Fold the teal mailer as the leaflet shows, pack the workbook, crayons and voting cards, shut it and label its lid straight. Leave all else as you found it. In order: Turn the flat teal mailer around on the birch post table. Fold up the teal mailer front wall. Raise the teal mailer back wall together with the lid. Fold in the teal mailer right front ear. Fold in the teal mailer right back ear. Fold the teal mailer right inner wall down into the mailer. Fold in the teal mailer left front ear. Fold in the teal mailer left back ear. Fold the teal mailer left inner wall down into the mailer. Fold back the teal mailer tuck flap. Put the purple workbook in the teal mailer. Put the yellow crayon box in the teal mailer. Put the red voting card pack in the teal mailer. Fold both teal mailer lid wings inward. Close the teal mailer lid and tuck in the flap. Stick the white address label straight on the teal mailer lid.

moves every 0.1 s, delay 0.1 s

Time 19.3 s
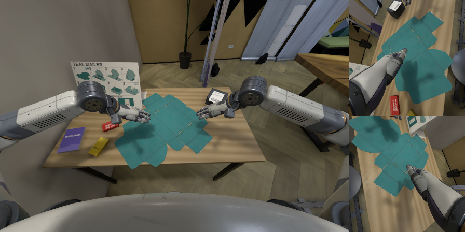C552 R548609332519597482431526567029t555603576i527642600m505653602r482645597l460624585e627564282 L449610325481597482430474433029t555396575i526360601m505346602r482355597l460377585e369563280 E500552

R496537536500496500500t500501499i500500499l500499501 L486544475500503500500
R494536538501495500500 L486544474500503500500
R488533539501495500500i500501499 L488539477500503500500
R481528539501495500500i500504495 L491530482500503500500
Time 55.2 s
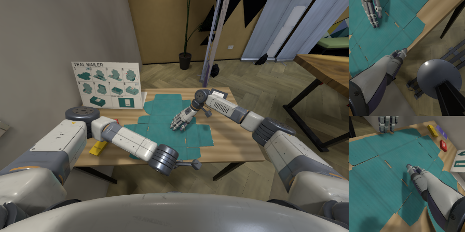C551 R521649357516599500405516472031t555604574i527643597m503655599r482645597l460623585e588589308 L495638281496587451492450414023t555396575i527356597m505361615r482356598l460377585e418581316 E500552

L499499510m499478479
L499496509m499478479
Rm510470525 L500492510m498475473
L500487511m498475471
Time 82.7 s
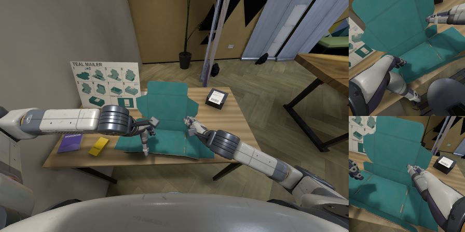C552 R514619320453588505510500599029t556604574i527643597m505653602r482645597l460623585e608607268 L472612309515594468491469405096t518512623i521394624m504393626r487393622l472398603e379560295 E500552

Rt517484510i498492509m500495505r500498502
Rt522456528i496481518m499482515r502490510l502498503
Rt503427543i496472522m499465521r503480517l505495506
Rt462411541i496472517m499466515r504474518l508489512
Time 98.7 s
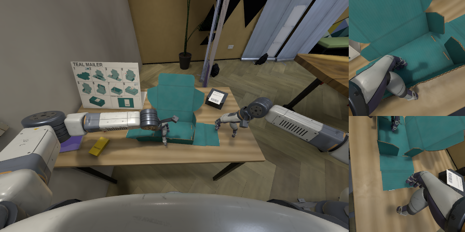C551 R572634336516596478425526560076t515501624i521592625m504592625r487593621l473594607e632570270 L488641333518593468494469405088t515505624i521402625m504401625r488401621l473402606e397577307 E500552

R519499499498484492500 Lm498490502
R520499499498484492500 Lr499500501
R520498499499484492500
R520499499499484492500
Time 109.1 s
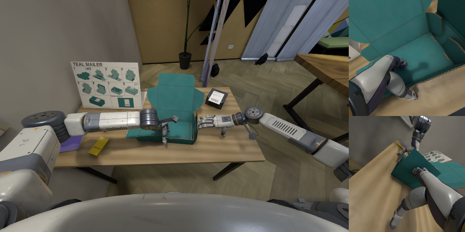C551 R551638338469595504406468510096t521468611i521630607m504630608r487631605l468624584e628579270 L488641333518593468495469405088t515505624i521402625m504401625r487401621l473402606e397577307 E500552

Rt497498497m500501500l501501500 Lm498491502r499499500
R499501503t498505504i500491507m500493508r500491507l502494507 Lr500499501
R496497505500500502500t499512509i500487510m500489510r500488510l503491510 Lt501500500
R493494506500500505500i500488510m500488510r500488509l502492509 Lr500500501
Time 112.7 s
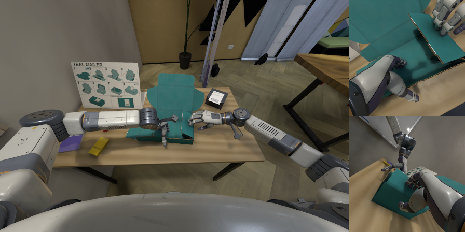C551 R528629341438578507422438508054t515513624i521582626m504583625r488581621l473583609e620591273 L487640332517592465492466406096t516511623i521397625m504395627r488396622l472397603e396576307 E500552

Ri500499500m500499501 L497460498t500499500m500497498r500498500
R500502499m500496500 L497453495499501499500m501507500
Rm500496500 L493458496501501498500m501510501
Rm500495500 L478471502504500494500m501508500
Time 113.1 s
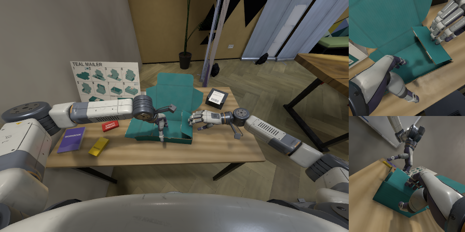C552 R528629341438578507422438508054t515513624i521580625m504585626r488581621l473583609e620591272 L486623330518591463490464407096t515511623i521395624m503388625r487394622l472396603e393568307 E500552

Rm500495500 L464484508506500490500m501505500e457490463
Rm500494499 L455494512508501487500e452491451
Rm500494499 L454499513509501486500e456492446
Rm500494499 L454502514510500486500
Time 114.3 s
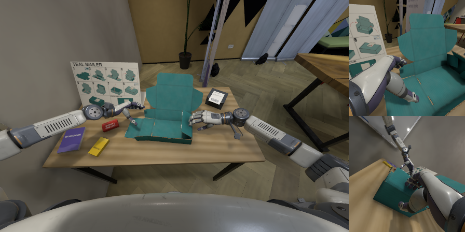C552 R528629341438578506422438508052t515513624i521582626m504580625r488581621l473583609e620591272 L449626360567574495481511402096t515511623i521395624m504395625r488394622l472396603e367567273 E500552

L498522536509500487500
Ri499497499 L515523523507500491500
L532521509504500495500
L541519500
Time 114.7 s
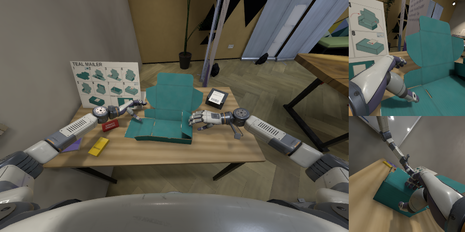C552 R528629341438578506422438508052t515513624i521581625m504580625r488581621l473583609e620591272 L452635373578563502483524404096t515511623i521395624m504395625r488394622l472396603e378590275 E500552

Rm500501501 L541518496501500500500
Ri500499501 L533514495
L522512495
Ri501501500 L511511497
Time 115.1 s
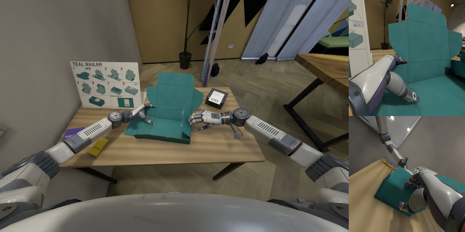C552 R528629341438578507422438508052t515513624i520579625m504581625r488581621l473583609e620591272 L467642371578562503484525405096t515511623i521395624m504395625r488394622l472396603e386598278 E500552

Ri501501500 L504510498r500501500
L502509498
Ri500501500 Lt498500500i500501500
Rm501499501
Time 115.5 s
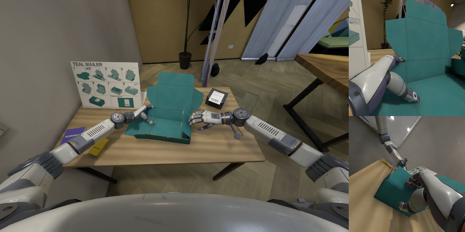C552 R528629341438578507422438508052t515513624i521580625m504581625r488581621l473583609e620591273 L468643372578563503483525405096t518511623i521395624m504395625r488393621l472396603e387599279 E500552

Lt496500500
hold
Lt495500499i500499500r500502501l501500500
Rm500499500 Lt495495501i500503501m500504500
Lt496484501i500516501m500513500
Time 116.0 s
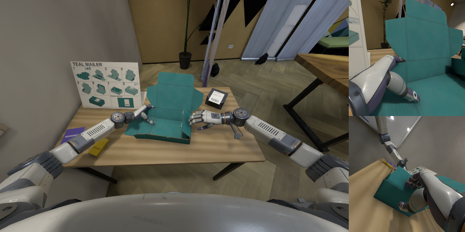C552 R528629341438578507422438508052t515513624i521580625m504581626r488581621l473583609e620591272 L468643372578563503483525405096t518512623i521395624m504395625r488393621l472396602e387599279 E500552

L503507497t497483501i500504501r500501500
Lt497485500m500512500l499500500
L503507497t499488500m500512500
Lt500487500m500512500
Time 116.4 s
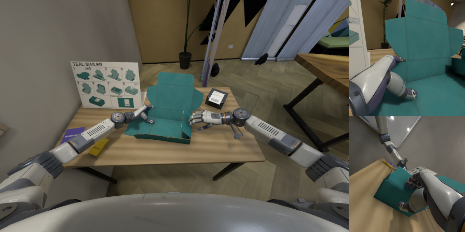C552 R528629341438578507422438508052t515513624i521580625m504580625r488581621l473583609e620591272 L468643372578563503483526405076t515495624i522399625m504410625r488393621l472397603e387599279 E500552

Lt500491500i499506501m499500500r499503501l500501501
hold
Lt500494500i500511501m500501500
L502505496i500508500l500499500
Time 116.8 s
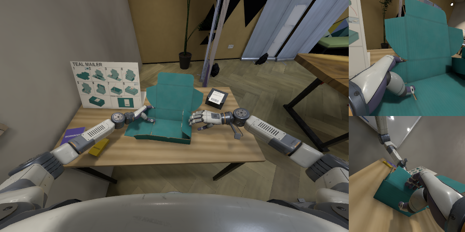C552 R528629341438578507422438508052t515513624i521580625m504580625r488581621l473583609e620591272 L468644372578563503483526405062t515485624i521404626m504412625r487395621l472398604e388599279 E500552

Rm500501500 L502505494500500499500m500504500
L502504493501500499500t500497500i500503500m500502500
L501504494t500497500i500503500m500503500l500501501
hold
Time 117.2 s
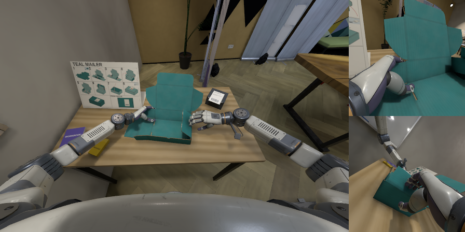C552 R528629341438578507422438508052t515513624i521580625m504580625r488581621l473583609e620591272 L468644371578563505484528405052t515480624i521410626m504416625r487395622l472399604e387600277 E500552

Rm499501501 L502505496499500499500t500498499i500503500m500503500
Lt500497499i500503500m500503500l500499499
hold
R500500501500500500500i500501501 L500501501500500500500l500497499
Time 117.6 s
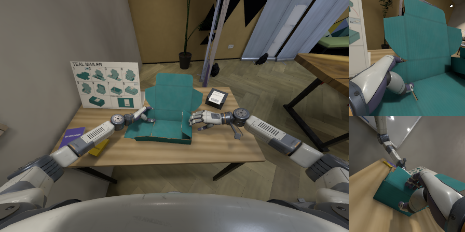C552 R528629341438578506422438508051t515513624i521580625m504580625r488581621l473583609e620591272 L468644370578562505484528405045t515476623i521414626m504419625r487396622l472399604e387600277 E500552

Ll500497498
Rm500502501 L500501500t500499500i500502500m500502500
Ri499501500 Lt500498500m500502500
Li500502500l500499500
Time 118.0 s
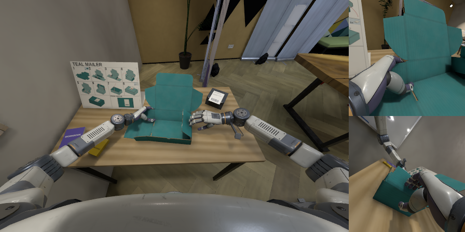C552 R528629341438578506422437508052t515513624i521580626m504580626r488581621l473583609e620591272 L468644370578563505484528405042t515475623i521415626m504421625r487396622l472396602e387600277 E500552

Rm500502500 Lt500498500i500502500m500502500l501517507
R499502499 L501502499t500510501i500508500m500501500r500524500l499519507
R498503498500500498500 L502503497499500499500i500509499r500527500l500517505
R498504498m500501500 L502504495499501498500i500508499r500525498l500507501
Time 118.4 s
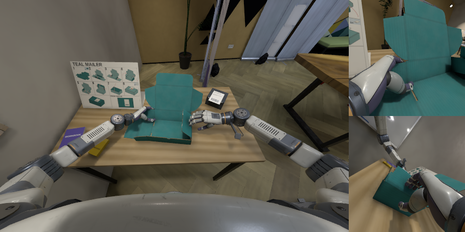C552 R528629341438578507422437508052t515513624i521581626m504581626r488581621l473583609e620591272 L468644370578563505484528405040t515475624i521418626m504423625r487402623l472410608e387600277 E500552

L502504495501501498500r501518496l501506500
R499503500499500499500 L502504494502500499500t499502500i500503500m499500500r501512496
Ri500499500 L501504494502500500500t499502500
L501505494502500500500t499502500r500501500
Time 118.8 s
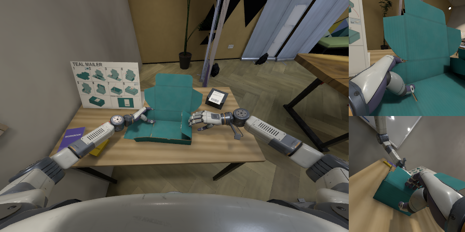C552 R528629340439579506422438508053t515513624i521581626m504581625r488581621l473583609e620591272 L468644369579561506484530406045t516483624i521425625m504423625r488433618l472420609e388602274 E500552

Ri501499499 L501505494502500499500i499501500r500498501
Rm500500499 L501505493502500498500t498503501i499501501r500496502
Rm500499500 L501506493502500498500i499500501m501500500r500495502
L501506494502500499500r500494502
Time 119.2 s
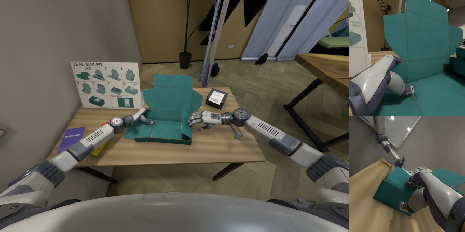C552 R528629340439579506422438508052t515513624i521580625m504581625r488581621l473583609e620591272 L467644368579561508484533407045t516483624i521424625m503423625r488431619l472420609e388604272 E500552

Ri500500501 L501507494502500499500t498503500r500495501
L501507493503500498500r499495501
L501507493503500498500t498504500i500502500
L501508493503500498500t498505500r500497500
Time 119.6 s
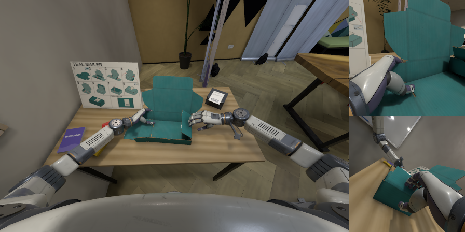C552 R528629340439579506422438508052t515513624i521580625m504581625r488581621l473583609e620591272 L467643366579560511484538409045t516482625i521422626m504423625r488424621l472420609e389606269 E500552

Ri499500500 L501508493504500498500
L501508493504500498500t497506500r500499500
L501508493504500498500
L500508494504500498500t497508500
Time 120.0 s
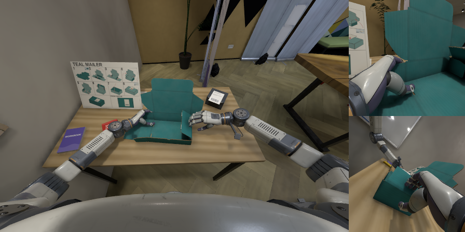C552 R528629340439579506422438508051t515513624i521579625m504580625r488581621l473583609e620591272 L467643365580558516485545412044t516481624i521422626m504423625r487421621l472420609e392611263 E500552

Ri500501500 Li500503499r500501500
Lt496510500i500504499
Ri500502500
L501508498t496511500
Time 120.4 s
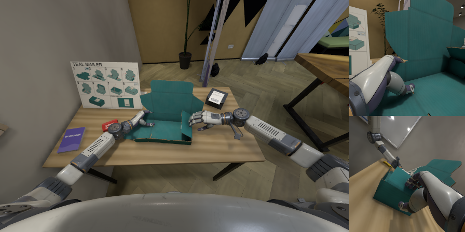C552 R528629340439579506422438508051t515513624i521579625m504580625r488581621l473583609e620591272 L467643364581557518485548413043t516480624i521423625m504423625r487421621l472420609e393613262 E500552

Lt496512500
R493503500500500497500 Lt496513500
R484504500500499493500 Lr500501501
R480505499499498490500 Lt495514501i500502501
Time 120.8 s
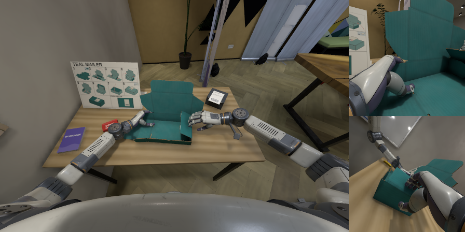C552 R525629340442581506419441508051t515513624i521581625m504577624r488581621l473583609e619591274 L467643364581556518485548413043t516481624i521423625m504423625r487421622l472420609e393613262 E500552

R484507500498499487500m501504501
R491509501498500487500i500499500 Lt495515501
R497512501499500491500m500503501 Lt495515500r501501499
R498513500499500494500m500502502 Lt495516500
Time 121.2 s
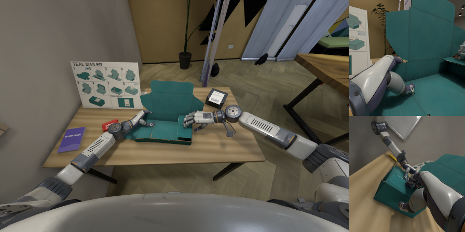C552 R522632340454589504412454508052t515513624i521581625m505581624r488581621l473583609e619588279 L467643364581556518486548413043t516481624i521423626m504423625r487422622l472420609e394613262 E500552

R499514500499500494500
R498513501499500492500m500499501 Lt494517500r500499500
R496512501499500490500m500498500e497491513 Lt494518499
R496509501499500491500m499497500 Lr499499500
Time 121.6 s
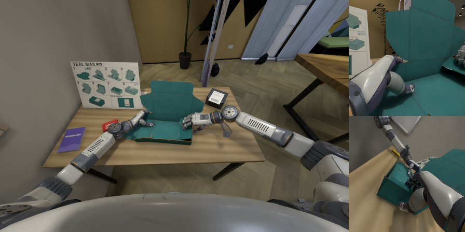C552 R521636340462592503408462509054t515513624i521582625m505583626r488581621l473583609e618587282 L467643364581556518486548413043t516481624i521423626m504423625r488423621l472420609e393613262 E500552

R499505501500500494500i500498500 Lt494519499
R501504501i500497500m499497500 Li499502499
Lt494519499
Rm500497499
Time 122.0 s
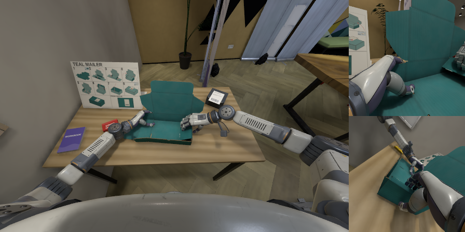C552 R520637340468595503406467508053t515513624i521581625m504582626r488581621l473583609e617584285 L467643364581556518486548413045t516483624i521424625m504423625r487422621l472420609e394613262 E500552

Ri500497500m500497499
R501504502499500497500t500505500i500499500m500499499r500495500l500496500 Lt493518500i500500501
R500506503499500492500i500500501m500499500 Lt493517500
R499509505498500487500i500501500r500495500
R498510506498500484500t500504500m500500501r500501500l500497500 Lt493516499
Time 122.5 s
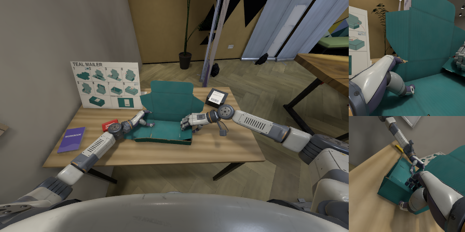C552 R520638341474596503404474508050t515517624i521582626m504582625r488578621l473579609e615583289 L467643364581556518486548413045t516483624i521422626m504423625r487422621l472420609e394613262 E500552

R499511506499500483500t500504500l500496500 Li500501499
R501511506500501483500m500499500
R503512506500501484500t500506499i500495500m500496499r500499500l500502500
R504513507500501485500t499505499 Lt493515499
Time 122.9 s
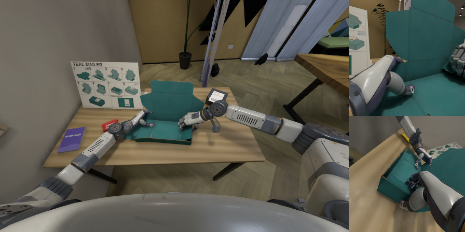C551 R519640343492600502401492508050t516519625i521584625m504584626r488581621l473576609e612580295 L467643364581556518486548413045t516483623i521423625m504423625r487422621l472420609e394613262 E500552

R505513507501501486500
R507514507501501487500t499506499r500499500 Lt493514499
R509515507501501489500
R510516505500501490500 Lt493512500i501501501r501500501
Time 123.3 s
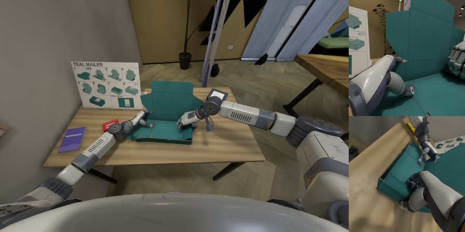C551 R519640344507600505401507508051t516518624i522585625m504583624r488580621l473579609e608577301 L467643364581556518486548413046t516484623i521422625m504423625r487422621l472420609e394613263 E500552

R511516504500501492500e496497505 Lt493511500
R512516504500501493500 Lt493510500
R513515504r499499501 Lt493509499i500503500
R510511502499502496500 Lt492507499r500500499
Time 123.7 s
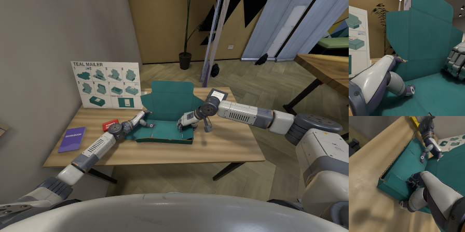C551 R520641345513599508401513508050t516519624i521584625m504585625r488585620l473579609e607576302 L468643364581556517486548413048t517484623i522421626m504423625r488422622l472420609e394613262 E500552

R508507502m500497500r500494500l500501500 Lt491506499
R507504501t500505499i500496500m500498500 Lt491505500i499503500r499500499
Rt501506499i500495500m500498500l500499500 Lt491504500
Rt501507499i500494500m500498500 Lt490503500
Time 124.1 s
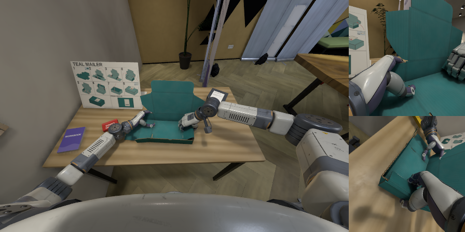C552 R522643344516598508401515508043t515523624i521582625m504580625r487588621l473581609e607576301 L468643364581556517486548413048t517485622i522422626m504423625r488422621l472420609e394613262 E500552

Rt501508499i500493500m500498500 Lt490503500
R506504501t501508499i499492500m500497500r501493500l500497500 Lt490502500
Rt502510498i499491499 Lt490502500
R502504502t502511498i499490499m500496499l500496501 Lt489502500i499503500
R496503502t502512497i500489499m500496499r500492500l500496501 Lr500500501
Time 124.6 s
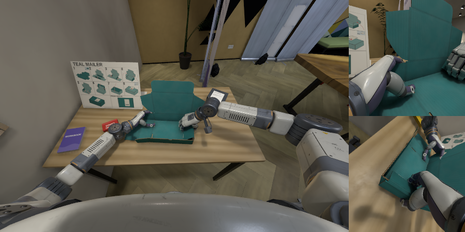C552 R522643345516598508402516508040t516524624i521580625m504578625r488588621l473580609e607576302 L468643363581556517485547413046t517483623i521422626m504423625r487422621l472420609e394613262 E500552

R494503502t502514497m500496499r500492500 Lt489502500
R496503502t502518496 L499509501500500500500t489502500
Rt503521495m500499500r500494499l499499500 Li500504500
Rt503523494r500494499
R499502502t503524494 Lt488503499
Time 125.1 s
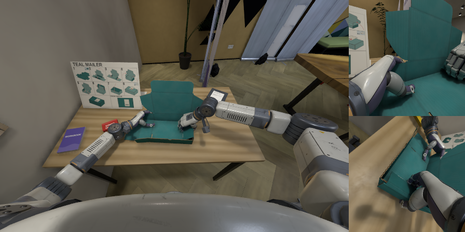C551 R520643345517598508402516509040t516521624i521576625m504575624r488584622l473578610e605576303 L467643364581556517485547413045t516483624i521422626m504423625r487422622l472420609e393612262 E500552

Rt503525493i500493499m500499500r500494500l500498500 Lr500501499
Rt503526493m500498500
Ri499492499r500493499 Li500504499
R498502502t503527492i499492499l499497500 Lr501500500
Rt504529491i499491499 Lt487503500r501499500
R499502502t504530491m500498499r501493499 Li500502500
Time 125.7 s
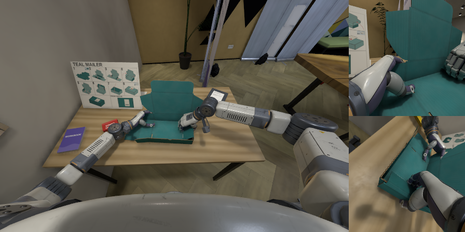C551 R521643345518598508402517508038t516522624i521575625m504574625r487583621l472578609e605576303 L467643364581556517485547413044t516482624i521424625m504423625r488422621l472420609e393612262 E500552

Rt504531490i500490498l500496500
R499502502 Lt486504499
Ri500490499r500492499 Lt486505499i500501501r499500500
R500502502
Lt486506499
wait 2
R501501504503499501500t502515497i500495500m500499500r500496500l500498500 L500509501t485506499i499503500
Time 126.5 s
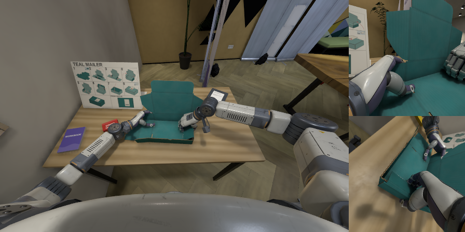C551 R521644345518598507402517508037t516523624i521576625m504574624r488583621l472577609e605576303 L467643363581556516485547413045t516482624i521422626m504423625r487422621l472420609e393612262 E500552

R504501506507498501500t500499500i500499500m500499500r500499500l500499500 Lt485507498
R506501508510498501500t499498500i500502500m500502500r500502500l500502500
R507501508511498501500t499496500i500503500m500504500r500503500l500504500
R506500505514498501500
